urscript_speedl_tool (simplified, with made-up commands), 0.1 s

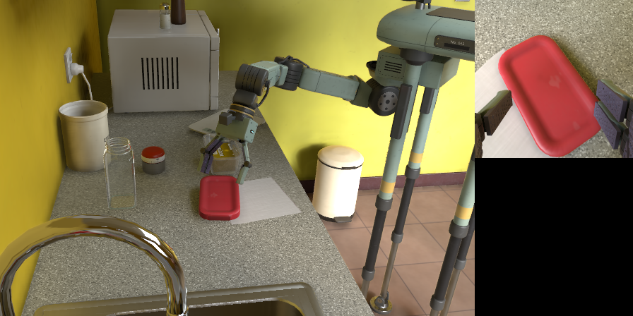R -17 586 1055, -27 83 -48, -87 0 50, 92. Camera 647, 2 46 89, 100 -4 0

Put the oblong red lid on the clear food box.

speedl(in_tool([0.013, 0.000, 0.014, 0.34, -0.14, -0.51]), a=5)
rq_move(14)
